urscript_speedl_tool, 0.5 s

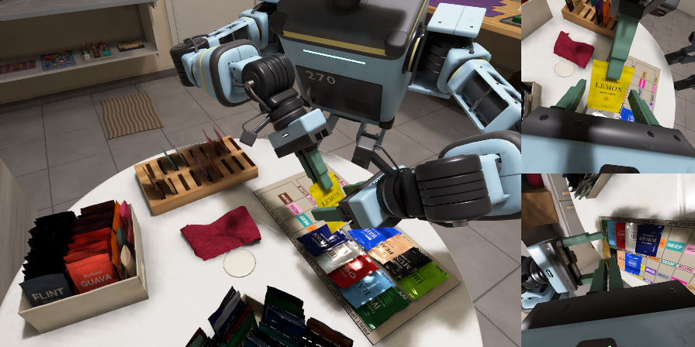R 110 387 412, 47 71 -52, -46 70 54, 5. L 132 409 387, -46 70 55, 76 -1 65, 76. Base. Camera 570, 0 66 75, 100 0 0

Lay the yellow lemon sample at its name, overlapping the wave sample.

speedl(in_tool([0.000, 0.000, 0.000, 0.00, 0.00, 0.00]), a=5) # right
rq_move(241) # right
speedl(in_tool([0.000, 0.000, 0.002, 0.00, 0.00, 0.00]), a=5) # left
rq_move(115) # left
set_base([0.000, 0.000, 0.000])
